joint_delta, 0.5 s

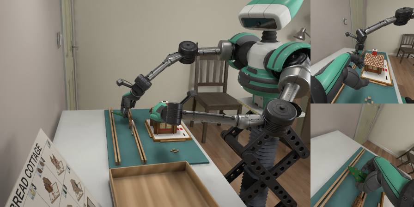R joints 95 11 -117 54 67 -81 137, 663 -169 881, 26 3 -97, 15 -99 1, 24, tips 15 19 124, 15 72 125, 6 45 63, -10 42 56, -22 41 51. L joints 58 45 -51 72 128 -74 -38, 511 136 967, -41 -56 -72, -54 78 -30, 41, tips 15 -19 125, 24 -75 125, 7 -75 126, -10 -40 66, -21 -39 60. Torso joints 275. Base. Camera 788 1154 1387, -20 -93 -32, -98 20 5

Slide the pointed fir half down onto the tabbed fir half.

R505502504502503493493485t500513498i502487497m500500501r500501500l500500500 L500500500501500500500501t500500500i500500500m500500500r500500499l500500500 B500500500
